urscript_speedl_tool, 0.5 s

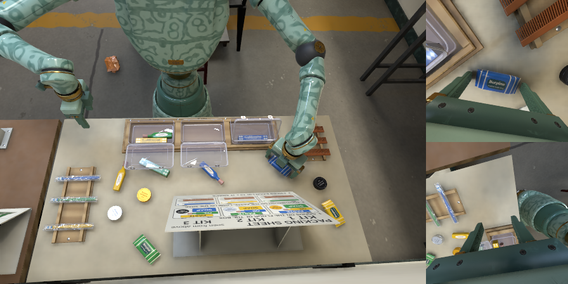R -372 751 460, 0 100 -1, -6 1 100, 60. L 302 875 352, 0 100 0, 72 0 -69, 105. Base. Camera 883, 5 89 45, 100 -6 0

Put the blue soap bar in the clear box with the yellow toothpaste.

speedl(in_tool([0.000, 0.000, 0.000, 0.00, 0.00, 0.00]), a=5) # right
rq_move(116) # right
speedl(in_tool([0.000, 0.001, -0.021, 0.00, 0.00, 0.00]), a=5) # left
rq_move(79) # left
set_base([0.000, 0.000, 0.000])
